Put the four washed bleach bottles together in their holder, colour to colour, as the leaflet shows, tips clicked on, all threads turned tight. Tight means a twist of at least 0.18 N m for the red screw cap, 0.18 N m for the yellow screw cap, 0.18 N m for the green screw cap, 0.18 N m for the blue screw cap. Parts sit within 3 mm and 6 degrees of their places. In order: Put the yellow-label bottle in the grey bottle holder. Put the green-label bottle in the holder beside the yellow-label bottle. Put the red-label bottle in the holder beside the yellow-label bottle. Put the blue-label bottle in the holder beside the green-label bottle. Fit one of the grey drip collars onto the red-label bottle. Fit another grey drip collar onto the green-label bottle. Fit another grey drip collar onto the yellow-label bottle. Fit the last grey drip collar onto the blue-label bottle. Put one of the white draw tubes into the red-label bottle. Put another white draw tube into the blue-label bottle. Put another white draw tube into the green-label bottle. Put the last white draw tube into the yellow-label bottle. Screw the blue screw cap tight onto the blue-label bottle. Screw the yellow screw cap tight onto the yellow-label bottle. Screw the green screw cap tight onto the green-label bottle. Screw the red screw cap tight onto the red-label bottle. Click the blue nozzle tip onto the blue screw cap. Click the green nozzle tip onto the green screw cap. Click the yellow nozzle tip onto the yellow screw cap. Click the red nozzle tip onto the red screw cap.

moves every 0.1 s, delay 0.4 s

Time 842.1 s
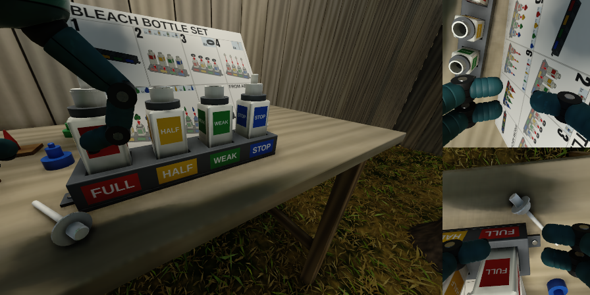C524 R463519276493599512412500452042t500470630i512529631m488529631e532433294 L468464331500600500435500576022t500520630i512481631m488481631e411429290 E500525

hold
hold
hold
R500510503
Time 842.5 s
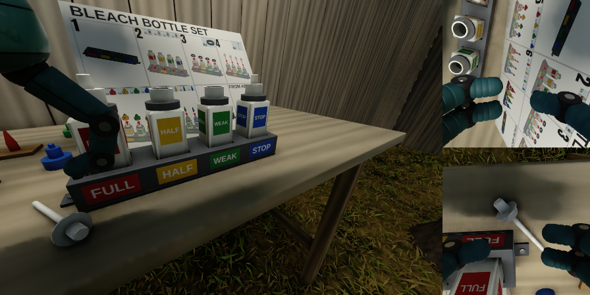C524 R461521275493599512413500451042t500470630i512529631m488529631e530434294 L468464331500600500435500576022t500520630i512481631m488481631e411429290 E500525

R500519505500501500500
R499523504
R498522503
R498521503
R498519502t500505500i500495500m500496500
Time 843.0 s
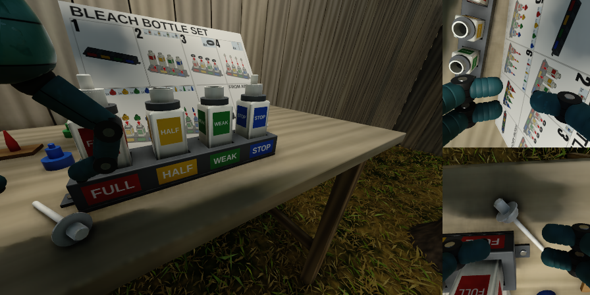C524 R462525277493599512413500451042t500470630i512529631m488529631e529437294 L468464331500600500435500576022t500520630i512481631m488481631e411429290 E500525

R494512499499500499500t500509500i500492500m500492500
R490504495497500499500t500503499i500498499m500498499
R489501493497500499500t500501500i500497500m500498500
R489500494497500499500t500501500i500495500m500495500
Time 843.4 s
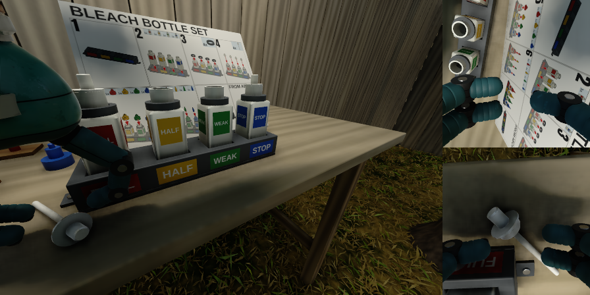C524 R461534278493599512413500451041t500471630i512528631m488528631e527443295 L468464331500600500435500576022t500520630i512481631m488481631e411429290 E500525

R488500494496500498500i500495500m500496500e488504495
R487500493495500497500t500504500i500495500m500495500
R487500492495500497500t500504500
R487500492494500497500
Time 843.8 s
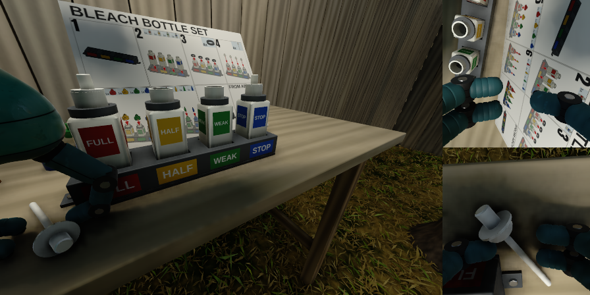C524 R456535275495600508412500452031t500475629i512523631m488523630e523446294 L468464331500600500435500576022t500520630i512481631m488481631e411429290 E500525

R488501493494500497500t500499500
R489501494495500497500t500501499i500497499m500497500
Rt500500499i500499500m500499500
R498500499t500503499i500498499m500498499
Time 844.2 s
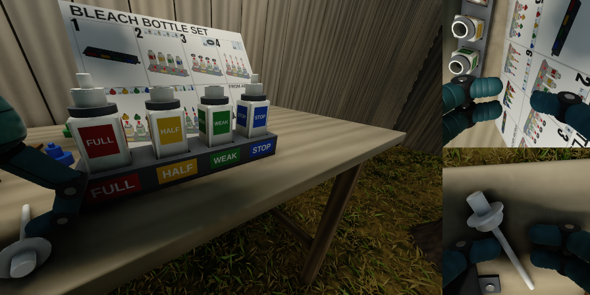C524 R450535272501600499412500452022t500479630i512518631m488519630e517449292 L468464331500600500435500576022t500520630i512481631m488481631e411429290 E500525

Rt500502500i500501500m500501500
Rt500501501
hold
hold
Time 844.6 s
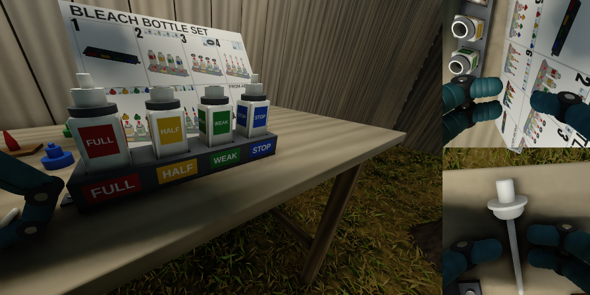C524 R448535270503600495413500452020t500480629i512517630m488517630e514452291 L468464331500600500435500576022t500520630i512481631m488481631e411429290 E500525

R499500499498501499500t500505500i500496500m500496500
R498501499497502499500
R497501499497502499500t500505500i500495500m500496500
R497501499497502499500t500504500i500495500m500496500
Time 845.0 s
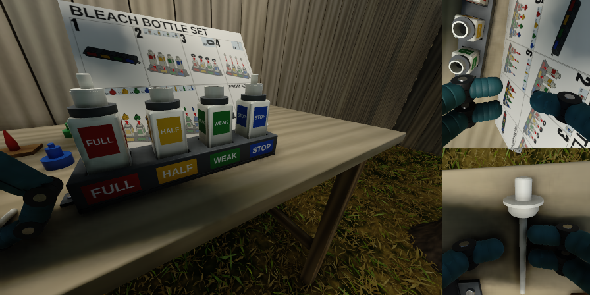C524 R448535270503600496412500452020t500481630i512517630m488518630e514452291 L468464331500600500435500576022t500520630i512481631m488481631e411429290 E500525

R498501498498501499500t500503500i500495500m500496500
R500500499t500503500i500495500m500496500
Rt500504500i500495500m500496500
Rt500504500i500495500m500496500
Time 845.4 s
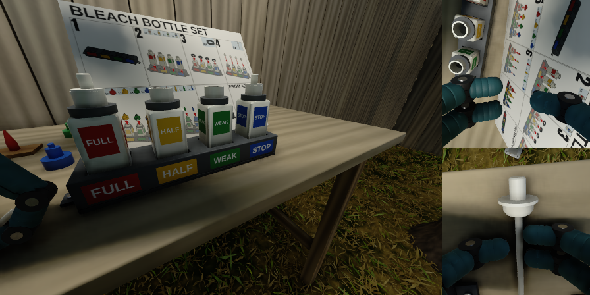C524 R447536270504599491411500454010t500486630i512512630m488513630e514454291 L468464331500600500435500576022t500520630i512481631m488481631e411429290 E500525

Rt500499499i500500501m500495500
Rt500501498i500499499m500499499
Rt500503497i500498498m500499498
Rt500506497i500496497m500499498
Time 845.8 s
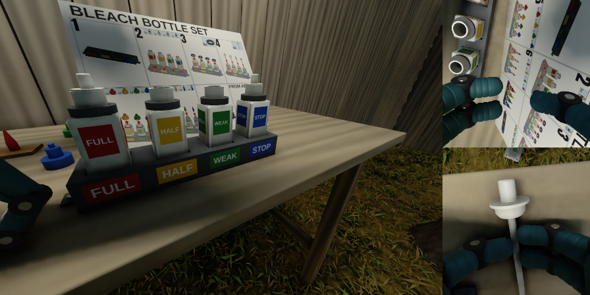C524 R447536269505599490411500454002t500489630i512508631m488509631e513454291 L468464331500600500435500576022t500520630i512481631m488481631e411429290 E500525

hold
Rm500497499
R500499500
R500495500i500496498
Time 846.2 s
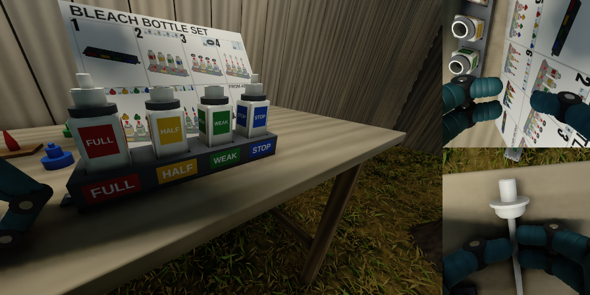C524 R447536269505599490411500454001t500490629i512507630m488509630e514454291 L468464331500600500435500576022t500520630i512481631m488481631e411429290 E500525

R500488500t500502499i500497499
R501480499499504503500e509484503
R504473498498508506500
R509469496497512508500t500504498i500496498m500497499
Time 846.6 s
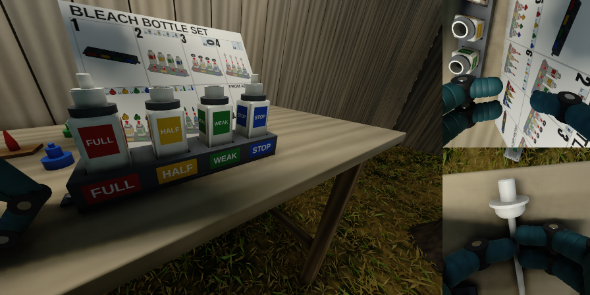C524 R447535269505599490411500454000t500491629i512507630m488508630e514454291 L468464331500600500435500576022t500520630i512481631m488481631e411429290 E500525

R513468494496514510500
R517469494494515510500
R519470496493515510500
R519473498493515510500
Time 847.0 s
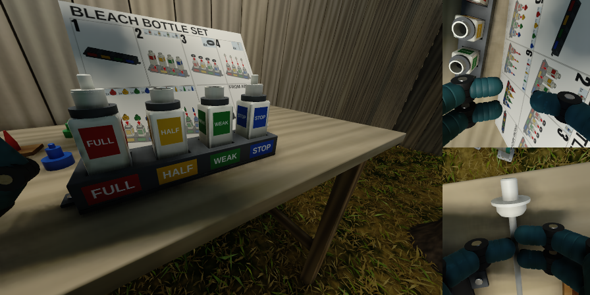C524 R449524268496599488407492464000t500490629i512507630m488508630e521446293 L468464331500600500435500576022t500520630i512481631m488481631e411429290 E500525

R519475501493514509500e542490507
R519477505492514509500e545494506
R519479508491514509500e547499505
R519481511490513509500e546503503
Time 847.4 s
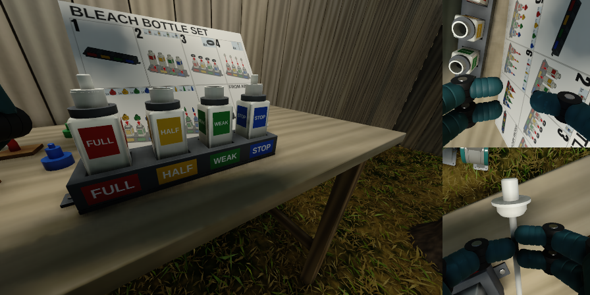C524 R456511266477596483404475487000t500490629i512507630m488508630e539440299 L468464331500600500435500576022t500520630i512481631m488481631e411429290 E500525

R519483513490513509500e546507501
R519485515489513509500
R518486517489512508500
R517486518489512508500
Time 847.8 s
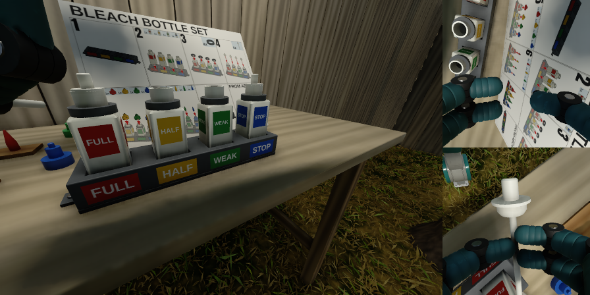C524 R464502269460589478408462511000t500490629i512507630m488508630e559439301 L468464331500600500435500576022t500520630i512481631m488481631e411429290 E500525

R516488519488512508500
R516490520487511509500
R516491521487511508500
R515491521486511508500
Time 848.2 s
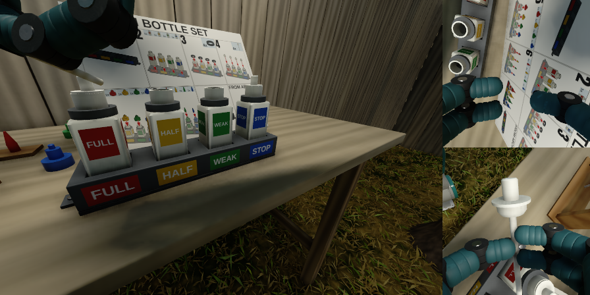C524 R471495276444579473418454535000t500490629i512507630m488508630e578445299 L468464331500600500435500576022t500520630i512481631m488481631e411429290 E500525

R514491521486510508500
R513493520486509508500e523518490
R513494521485509508500
R513494521485508508500
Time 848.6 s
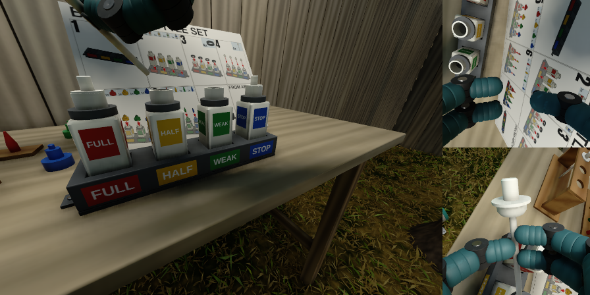C524 R478491285430565470432454557000t500490629i512507630m488508630e593454296 L468464331500600500435500576022t500520630i512481631m488481631e411429290 E500525

R512494521484507508500
R511495519484507507500
R511496518484506507500 L501500500
R511496518484505507500e507531493 L505499497
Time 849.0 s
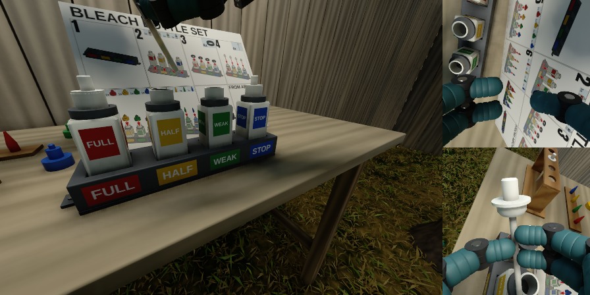C524 R484487294419549467446462575000t500490629i512507630m488508630e602463291 L468464331500600500435500576022t500520630i512481631m488481631e411429290 E500525

R510496517483505507500e503538493 L510498494e505493498
R510497516483504508500e500539493 L516496490e508487496
R510497516483504508500e498537492 L521495487e511488498
R511499516483503507500e495535492 L526495484
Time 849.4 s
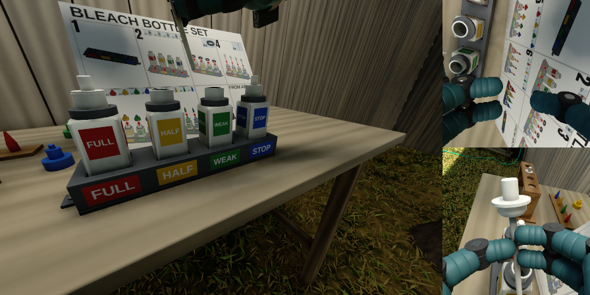C524 R488485302412532465457476587000t500490629i512507630m488508630e606473288 L469464331500600500434500576022t500520630i512481631m488481631e412429290 E500525

R511499516484502507500e494530493 L528494483
R508500514487501505500e494523495 L529494482
R506501510491501503500e495516497 L529494482
R503500505496500502500e497507499 L526494483
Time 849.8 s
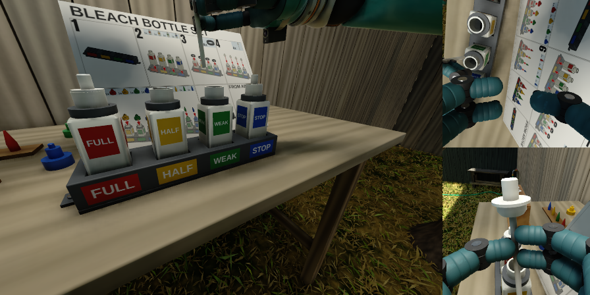C524 R493483309407513465464495593000t500490629i512507630m488508630e605489285 L478462325500600500435500576022t500520630i512481631m488481631e416424290 E500525

R501501502499500501500 L522496486
L516497490
L510498494
Ri500495497m500496497 L505498497
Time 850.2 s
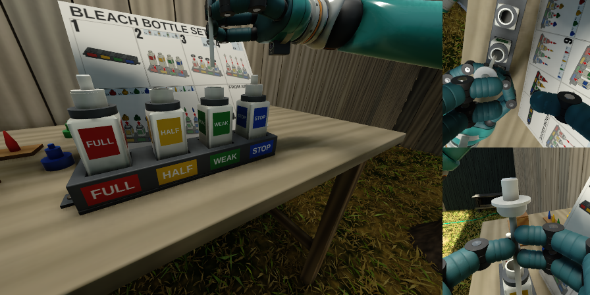C524 R496483314406502465465507593000t500490629i512507630m488508630e603496284 L490460318500600500435500576022t500520630i512481631m488481631e424421290 E500525

L502499499
hold
hold
R499499500501500501500 L498510501499500499500t500496500i500504500m500504500
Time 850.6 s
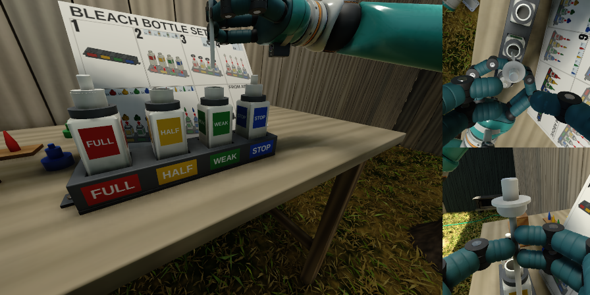C524 R496483314406502465465506593000t500490629i512507630m488507630e603496284 L495458315500600500435500576022t500520630i512481631m488481631e428419290 E500525

R499499501503500501500e496507499 L497519501498500498500t500497499i500502499m500502499
R499500502503500501500e494510499 L497524501t500497500i500503500m500503500
R499501501502500501500e495508499 L498523501499500499500t500499499i500501499m500501499
R500501500501500501500 L499521501t500498500i500503500m500503500
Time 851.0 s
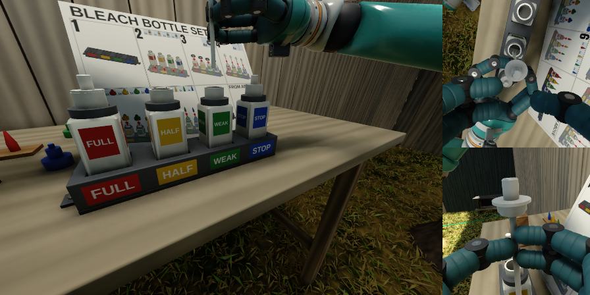C524 R495483314406502465465506594000t500490629i512507630m488507630e603496284 L495460315500600500435500576021t500519630i512481631m488481631e427420291 E500525

L500517500t500497500i500505500m500505500
L500510500t500496501
Lt500496500i500505500m500504500
Lt500497500m500503500
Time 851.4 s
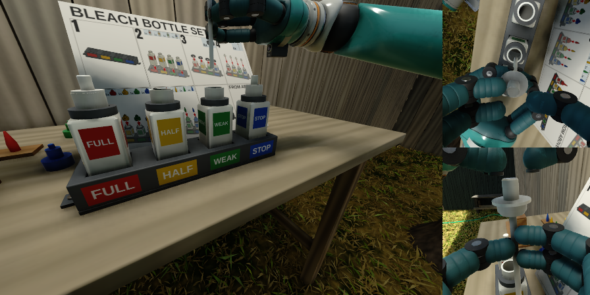C524 R495483314406502465465502594000t500490629i512507630m488507630e601500283 L494470315502600498435503576015t500517629i512484630m488484630e424425293 E500525

Lt500501500i500501500m500501500
Lt500500499i500501499m500501499
Lm500501499
Lt500499499
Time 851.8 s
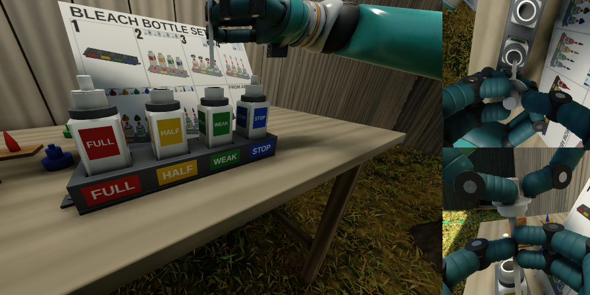C524 R495483314406502465465502594000t500490629i512507630m488507630e601500283 L494472315502600498435503576006t500512629i512489631m488489630e424426293 E500525

R500500500 Lt500499499i500501499
Rt500503499i500496498m500498499 Lt500498499i500502499m500502499
R500500500501500500500t500501500i500499500m500499500 Lt500498499
Rt500499500i500501500m500501500e497506499 Li500502499
Rt500498500i500502500m500502500 Lm500502500
R501501500501500501500t500496500i500504500m500504500e496508499 Li500502500
R506500502t500495500i500505500m500505500 Lt500498500
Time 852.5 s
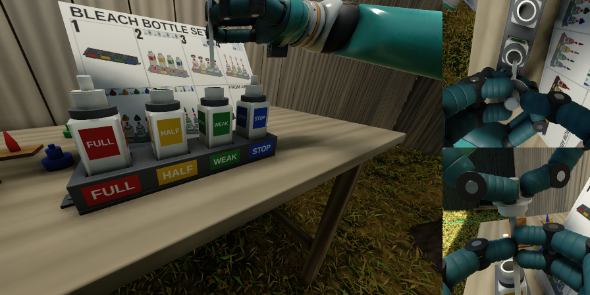C524 R495483314406502465465502594000t500490629i512507630m488507630e601500283 L494472315502600498435503576004t500511628i512490630m488490630e424426293 E500525

R511500505t500493500i500509500m500508500 Li500502500
R515499506t500494500 Li500503499m500502499
R517500506m500505501 Lt500498499m500503499
R525499509
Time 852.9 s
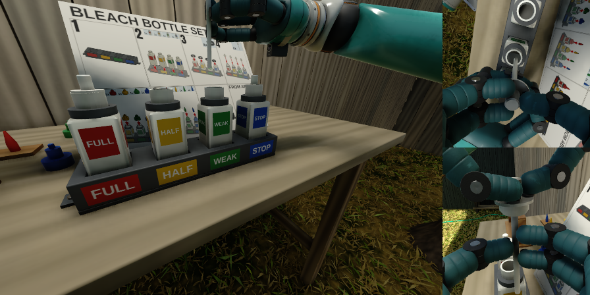C524 R496483314406501465465500594005t500488630i512510631m488510630e600502283 L494472315502600498435503576003t500511628i512491630m488491630e424426293 E500525

R533499513e506502494
R538500514m500501500e506502494 Lt500498500m500501500
R537500514e507498496 Lt500499500i500501500
R530499511e503499498
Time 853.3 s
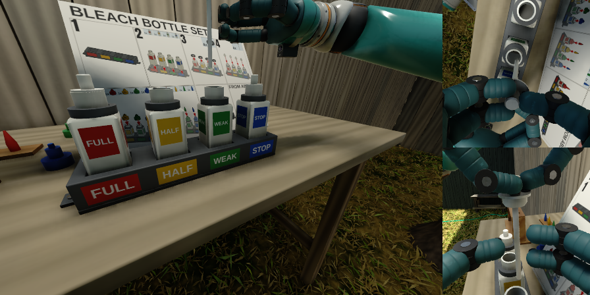C524 R503482317406502465465500594019t500481629i512517631m488517630e603501281 L494472315502600498435503576001t500510628i512492630m488492630e424426293 E500525

R520499507e498504499
R509500504e497504500 Lt500500501m500500501
hold
R500499500 Li500501500
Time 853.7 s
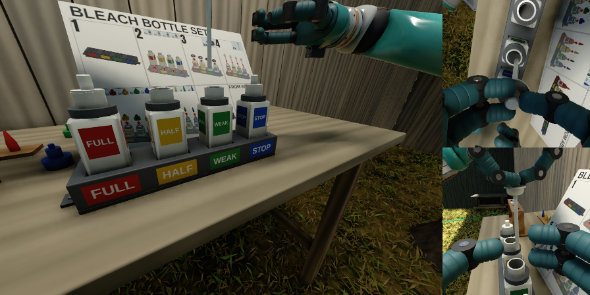C524 R518482323406502465465500594020t500481630i512518631m488518631e605502279 L494472315502600498435503576001t500510628i512492630m488492630e424426293 E500525

hold
L500501500m500500499
L502507499503500499500
L503516497505500498500t500500499
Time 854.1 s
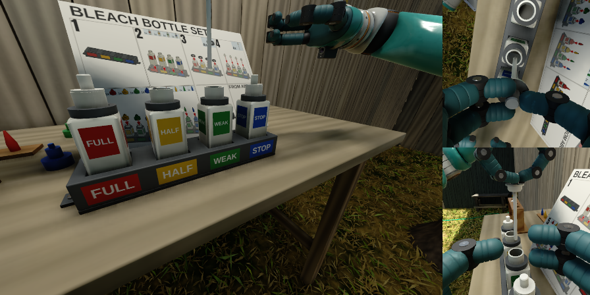C524 R522482324406502465465500594020t500481630i512518631m488518631e604503279 L494472315502600498435503576002t500511630i512492631m488492631e424426293 E500525

L502529497505500498500
L501541499503500499500i500500499
L500546500
L500544500
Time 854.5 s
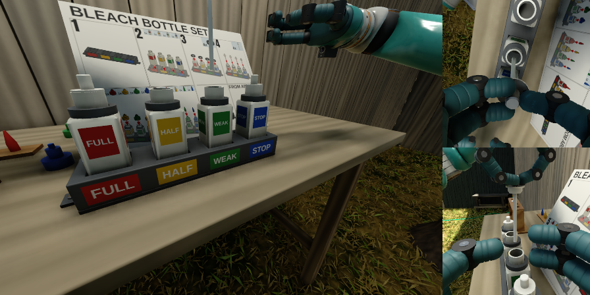C524 R522482324406502465465500594020t500481630i512518631m488518631e604503279 L495474315503600501435501576002t500511630i512492631m488492631e422427293 E500525

L500534500
R500500500 L500523500501500500500
L500512499i500501500
Lt500499500
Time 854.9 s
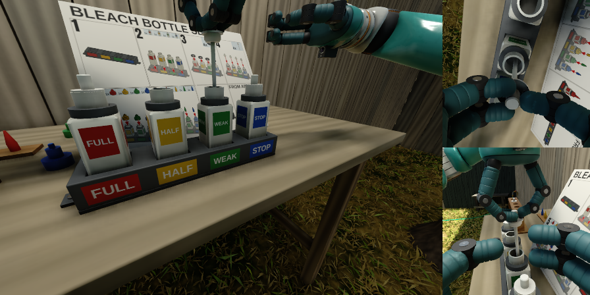C524 R522482324406502465465500594020t500481630i512518631m488518631e604503279 L495492314504600504435499576003t500511629i512491630m488492630e420435296 E500525

hold
hold
R501500500501500496500 L501501501
R503499499503500492500 L501502501500500501500
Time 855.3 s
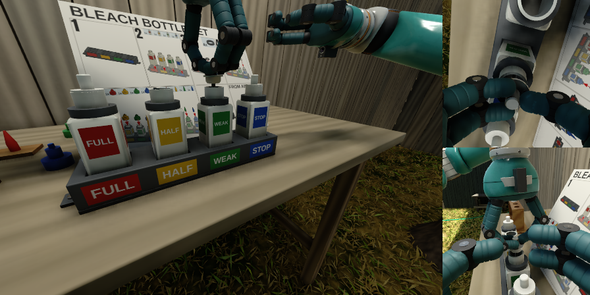C524 R522482324406502465465500594020t500481630i512518631m488518631e604503279 L495500314504600505435499576003t500511629i512491630m488492630e420438297 E500525

R507498496505500488500 L501504500e504497500
R510499493505500484500 L501505500
R512499492506500482500 L500505500
R513499492507500482500 L499504500t500501500i500499500m500499500
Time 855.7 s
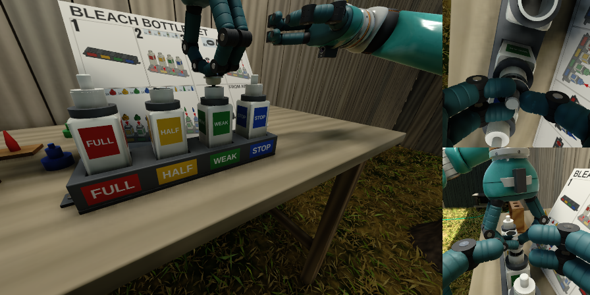C524 R522482324406506465465500594020t500481630i512518631m488518631e606500279 L495500315504600505435499576002t500511629i512492631m488492630e421438298 E500525

R512499492507500482500 Lt500503500i500497500m500498500
R512499491507500482500 Lt500501500i500499500m500499500
R511499492506500483500 L500495500t500502500i500498500m500498500
R511498492506500482500 L498489499t500506500i500493500m500493500
